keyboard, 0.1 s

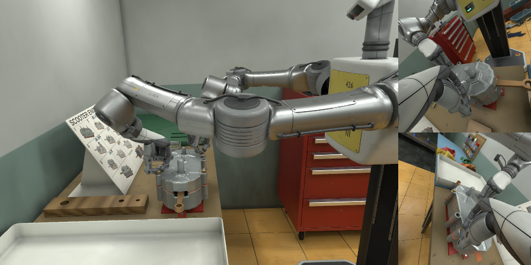R -2 348 895, 1 100 2, -58 2 -82, 0, tips 18 39 122, 19 62 123, 7 47 72, -11 45 64. L -134 349 748, -1 100 0, -74 0 -67, 0, tips 18 -39 122, 19 -63 123, 7 -47 69, -11 -45 62. Base. Camera 1243, -1 30 96, 100 4 0

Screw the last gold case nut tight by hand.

R> w1 e12 thumb 0 -3 1 index 0 3 1 middle 0 -1 2 ring 0 -1 2 L> r1 w1 e1 index 1 -2 0
